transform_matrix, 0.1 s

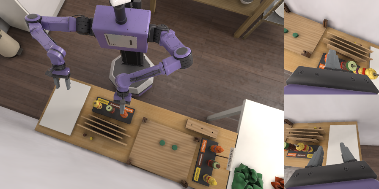R 467 -300 250, 67 0 -74, 0 -100 0, 54. L 568 67 218, 70 0 -72, 0 -100 0, 0. Base. Camera 701 207 1303, -23 -3 -97, -12 99 0
right matrix: 0.739 0.001 0.674 0.467 -0.002 -1.000 0.003 -0.300 0.674 -0.004 -0.739 0.250; gripper: 0.054
left matrix: 0.716 -0.001 0.698 0.568 0.001 -1.000 -0.002 0.067 0.698 0.002 -0.716 0.218; gripper: 0.000
base: 0.000 0.000 0.000

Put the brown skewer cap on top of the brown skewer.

right matrix: 0.739 0.001 0.674 0.467 -0.002 -1.000 0.003 -0.300 0.674 -0.004 -0.739 0.249
left matrix: 0.739 0.003 0.674 0.572 0.002 -1.000 0.002 0.068 0.674 -0.001 -0.739 0.198
